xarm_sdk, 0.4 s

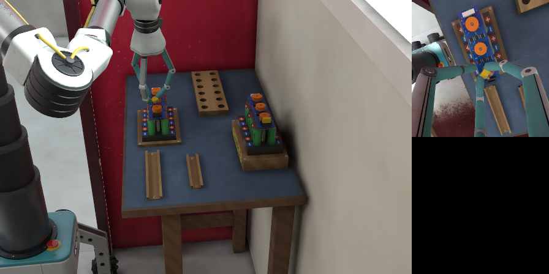R 421 -67 122, 0 15 -99, 63 -77 -12, 17, tips 0 -14 200, 14 7 200, -14 7 200. Camera 410 -1320 804, 10 83 -55, 99 -12 -1
arm.set_servo_cartesian([420.6, -67.3, 122.0, -173.1, -5.6, 38.7])
arm.set_gripper_position(82)
arm.move_thumb(0.0, -13.6, 199.5)
arm.move_index(13.8, 7.2, 199.9)
arm.move_middle(-13.8, 6.9, 200.0)

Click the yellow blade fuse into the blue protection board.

arm.set_servo_cartesian([423.4, -76.2, 124.3, -154.5, -13.9, 26.1])
arm.set_gripper_position(9)
arm.move_thumb(0.0, -13.9, 199.5)
arm.move_index(2.7, 6.2, 196.9)
arm.move_middle(-2.8, 6.0, 197.0)
